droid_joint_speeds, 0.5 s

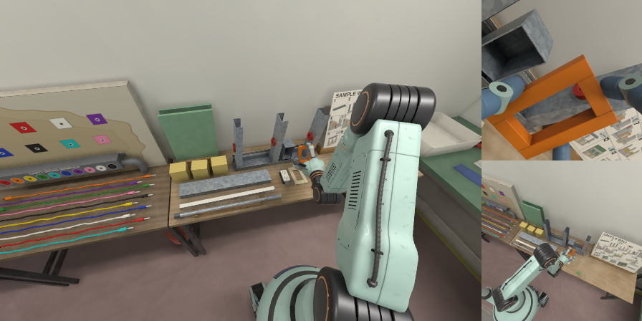R joints 30 47 132 -18 -82 55, 512 -220 160, 95 -21 -22, -5 -82 57, 75, tips 0 -45 146, 39 23 146, -40 23 146. Torso joints 311. Base. Head -12 50. Camera 45 194 759, 63 -13 -77, -21 -98 0

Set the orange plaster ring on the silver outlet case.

[-0.14, 0.44, -0.39, -0.04, -0.27, 0.14, 0.58, 0.000, 0.000, 0.000, 0.000, 0.000, 0.000, 0.000, 0.000, 0.000, 0.000, 0.000, 0.000, 0.000, 0.00, 0.00]
